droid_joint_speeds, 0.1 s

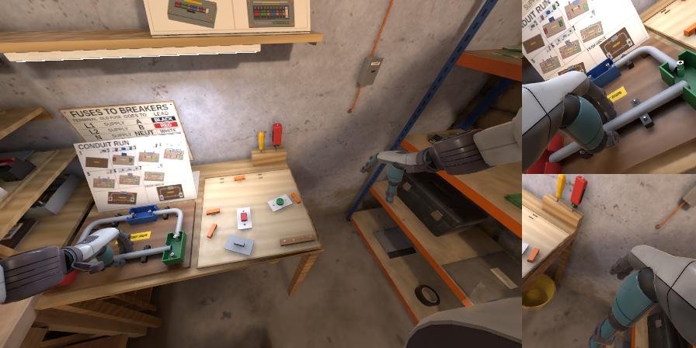R joints -2 130 -25 128 22 -15 104, 500 -481 1064, 0 0 -100, 100 0 0, 119, tips 21 -14 152, 30 130 154, 6 130 155. L joints 15 96 -43 133 19 -42 83, 431 429 908, 0 0 -100, -100 -7 0, 25, tips 21 -33 153, 34 -78 155, 10 -78 154. Torso joints 545. Base. Head -8 45. Camera 140 -11 1526, 70 -10 -71, -14 -99 0

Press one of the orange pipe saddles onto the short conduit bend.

[0.00, 0.00, 0.00, 0.00, 0.00, 0.00, 0.00, 0.00, 0.000, 0.000, 0.000, 0.000, 0.000, 0.000, 0.000, 0.000, 0.000, 0.00, 0.00, 0.00, 0.00, 0.00, 0.00, 0.00, 0.75, -0.001, -0.027, 0.000, 0.000, 0.000, 0.000, 0.000, 0.000, 0.000, 0.000, 0.000, 0.000, 0.00, 0.00, 0.00]
